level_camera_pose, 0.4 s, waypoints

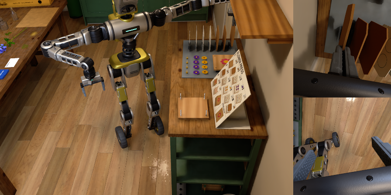R -411 1128 1349, 0 100 0, -93 0 -37, 110. L 557 1031 1899, -2 100 0, -99 -2 12, 3. Base. Camera 1253, -5 67 74, 100 8 0
R397782587500600500407500463110 L639758725498600500401498512003 B500500500

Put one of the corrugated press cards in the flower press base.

L630755689497600500401497512000
